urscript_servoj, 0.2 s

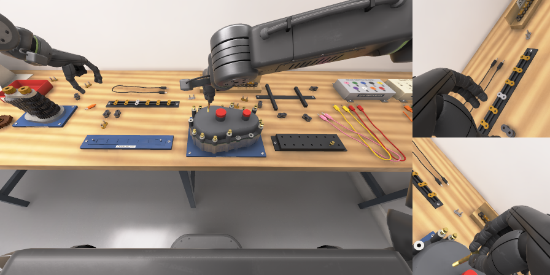R joints 124 27 -107 120 70 -69 90, 478 -8 1072, 11 2 -99, 98 18 12, 1, tips 13 33 104, 20 47 105, 5 47 105, -9 35 50, -18 34 45. L joints 110 73 -96 95 97 -65 0, 543 362 1071, 0 -1 -100, -92 39 0, 46, tips 13 -10 104, 20 -69 105, 5 -68 105, -8 -34 55, -18 -33 50. Torso joints 688. Base. Head 0 53. Camera 128 2 1350, 60 0 -80, 0 -100 0
servoj([2.1627, 0.4656, -1.8759, 2.0983, 1.2283, -1.2053, 1.5712]) # right
rq_move(252) # right
set_thumb([0.013, 0.033, 0.104]) # right
set_index([0.020, 0.047, 0.105]) # right
set_middle([0.005, 0.047, 0.105]) # right
set_ring([-0.009, 0.035, 0.050]) # right
set_little([-0.018, 0.034, 0.045]) # right
servoj([1.9176, 1.2703, -1.6830, 1.6615, 1.6977, -1.1308, 0.0004]) # left
rq_move(109) # left
set_thumb([0.013, -0.010, 0.104]) # left
set_index([0.020, -0.069, 0.105]) # left
set_middle([0.005, -0.068, 0.105]) # left
set_ring([-0.008, -0.034, 0.055]) # left
set_little([-0.018, -0.033, 0.050]) # left
set_torso([0.688])
set_base([0.000, 0.000, 0.0000])
set_head([0.0016, 0.9206])

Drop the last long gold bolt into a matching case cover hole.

servoj([2.1181, 0.3265, -1.8729, 2.0112, 1.1961, -1.2072, 1.6397]) # right
rq_move(255) # right
set_thumb([0.013, 0.038, 0.102]) # right
set_index([0.019, 0.044, 0.104]) # right
set_middle([0.005, 0.043, 0.103]) # right
set_ring([-0.009, 0.035, 0.049]) # right
servoj([1.9199, 1.2691, -1.6816, 1.6605, 1.6994, -1.1339, 0.0008]) # left
rq_move(108) # left
set_thumb([0.012, -0.010, 0.104]) # left
set_middle([0.005, -0.069, 0.105]) # left
set_ring([-0.008, -0.033, 0.055]) # left
set_little([-0.018, -0.032, 0.050]) # left
set_torso([0.687])
